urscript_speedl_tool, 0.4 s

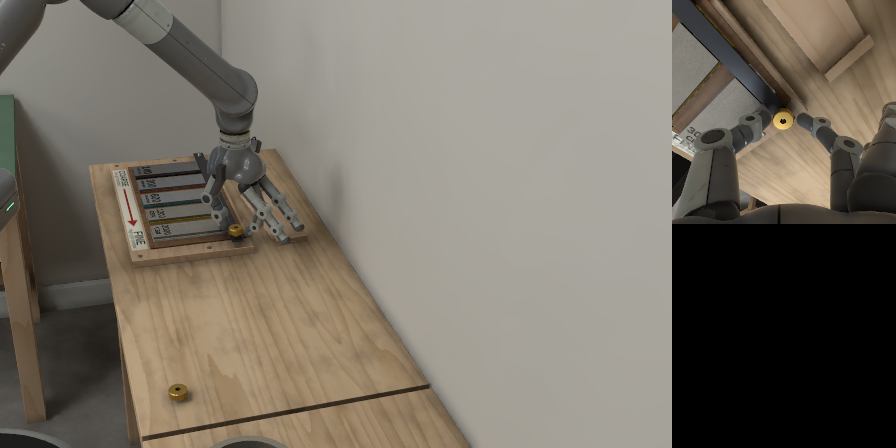R -167 853 1573, 1 100 0, 91 -1 -41, 35, tips 0 -30 176, 30 124 157, 0 28 179, -30 124 157. Base. Camera 911, 2 47 88, 100 -4 0

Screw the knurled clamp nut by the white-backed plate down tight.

speedl(in_tool([0.000, 0.000, 0.001, 0.01, 0.00, -2.13]), a=5)
rq_move(197)
set_thumb([0.000, 0.000, 0.000])
set_index([0.000, 0.000, 0.000])
set_middle([0.000, 0.000, 0.000])
set_ring([0.000, 0.000, 0.000])
set_base([0.000, 0.000, 0.000])
